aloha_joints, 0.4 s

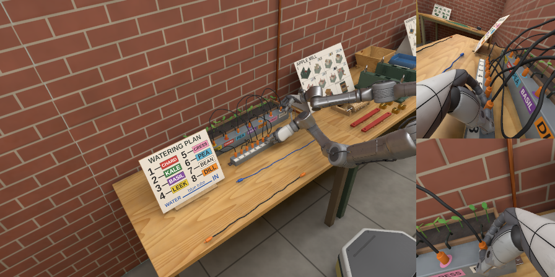R joints 62 15 -66 39 36 -19 100, 905 -19 83, 27 70 -66, 92 -39 -3, 4, tips 17 34 122, 20 59 123, 7 49 68, -11 47 60. L joints 41 0 -26 48 -38 -87 161, 782 208 40, 74 19 -64, 28 -96 4, 1, tips 18 -38 121, 21 -62 123, 7 -48 67, -11 -46 60. Torso joints 763. Base. Camera -101 1099 1003, 70 -39 -60, -56 -82 -12
[0.715, -0.008, -0.451, 0.846, -0.671, -1.512, 2.804, 0.01, 0.018, -0.038, 0.121, 0.021, -0.062, 0.123, 0.007, -0.048, 0.067, -0.011, -0.046, 0.060, 1.082, 0.254, -1.147, 0.675, 0.629, -0.331, 1.741, 0.03, 0.017, 0.034, 0.122, 0.020, 0.059, 0.123, 0.007, 0.049, 0.068, -0.011, 0.047, 0.060, 0.763, 0.000, 0.000, 0.000]

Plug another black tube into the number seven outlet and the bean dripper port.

[0.714, -0.006, -0.446, 0.862, -0.670, -1.521, 2.789, 0.00, 0.020, -0.048, 0.118, 0.022, -0.053, 0.119, 0.007, -0.048, 0.067, -0.011, -0.046, 0.060, 1.075, 0.266, -1.132, 0.709, 0.605, -0.354, 1.754, 0.00, 0.018, 0.045, 0.119, 0.022, 0.048, 0.118, 0.007, 0.048, 0.067, -0.011, 0.047, 0.060, 0.762, 0.000, 0.000, 0.000]
